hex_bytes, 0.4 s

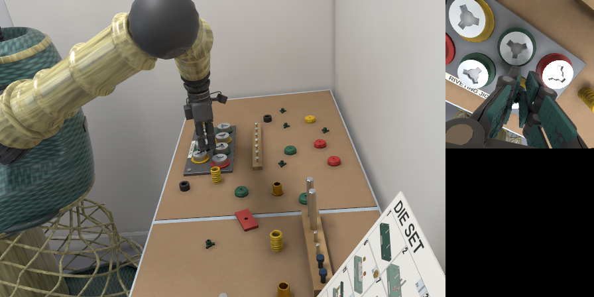R -128 612 1133, 0 100 0, 20 0 -98, 10. Base. Camera 676, -6 49 87, 99 13 0

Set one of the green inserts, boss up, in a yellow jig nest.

7997FD84A800800800FF7800800800
